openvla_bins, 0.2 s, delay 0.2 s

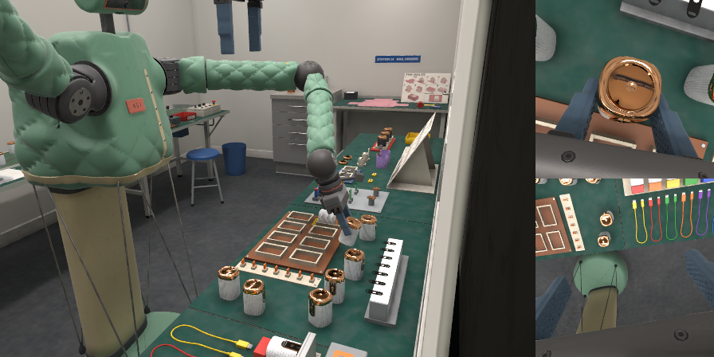R -44 -228 682, 3 94 33, -33 32 -89, 110. L 241 145 1183, 41 90 16, -35 32 -88, 48. Camera 624, -3 -94 -33

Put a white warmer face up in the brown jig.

128 128 128 128 128 128 255 115 123 140 138 120 154 81
